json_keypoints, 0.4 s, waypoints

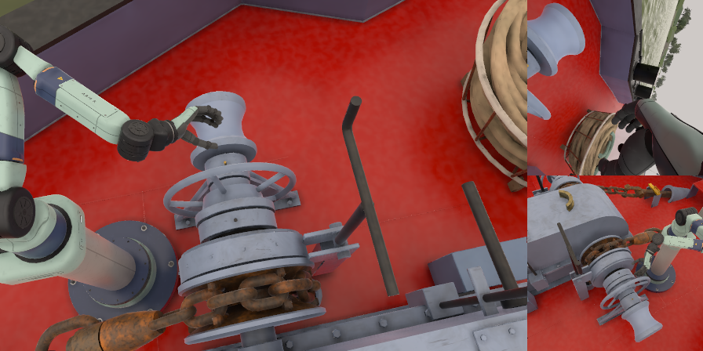R 531 155 874, 79 -25 -55, 20 97 -16, 58, tips 15 10 124, 21 83 126, 4 84 125, -13 84 122, -28 86 109. Camera 562 -376 1865, 7 36 -93, 98 -20 0
{"arm": {"points": [435.8, 185.0, 940.8, 523.3, 116.9, 880.6, 538.5, 192.3, 867.9], "thumb": [15.4, 10.5, 124.1], "index": [21.3, 83.2, 125.6], "middle": [3.9, 83.6, 125.2], "ring": [-12.6, 83.9, 121.7], "little": [-27.6, 86.0, 109.2]}}

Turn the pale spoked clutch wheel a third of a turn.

{"arm": {"points": [344.0, 191.5, 832.2, 422.0, 129.3, 754.8, 432.7, 206.2, 743.7], "index": [21.5, 83.7, 125.6], "middle": [3.9, 83.4, 124.5], "ring": [-12.6, 83.7, 121.7], "little": [-27.4, 85.6, 109.3]}}
